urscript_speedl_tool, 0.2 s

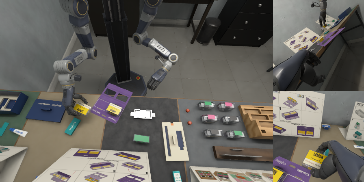R -304 669 268, 39 91 -15, -41 3 -91, 56, tips 16 10 124, 24 81 125, 6 81 125, -10 42 56, -22 41 51. L 110 779 486, -32 88 -34, 60 47 64, 37, tips 15 -21 124, 21 -73 125, 4 -73 125, -12 -73 122, -27 -75 109. Base. Camera 1570, 1 87 49, 100 -1 0

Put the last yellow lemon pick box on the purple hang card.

speedl(in_tool([0.081, -0.233, 0.113, 0.00, 0.00, 0.00]), a=5) # right
rq_move(146) # right
set_thumb([0.000, 0.000, 0.000]) # right
set_index([0.000, 0.000, 0.000]) # right
set_middle([0.000, 0.000, 0.000]) # right
set_ring([0.000, 0.000, 0.000]) # right
set_little([0.000, 0.000, 0.000]) # right
speedl(in_tool([-0.001, 0.001, -0.001, 0.00, 0.00, 0.00]), a=5) # left
rq_move(158) # left
set_thumb([0.000, 0.000, 0.000]) # left
set_index([0.000, 0.000, 0.000]) # left
set_middle([0.000, 0.000, 0.000]) # left
set_ring([0.000, 0.000, 0.000]) # left
set_little([0.000, 0.000, 0.000]) # left
set_base([0.000, 0.000, 0.00])
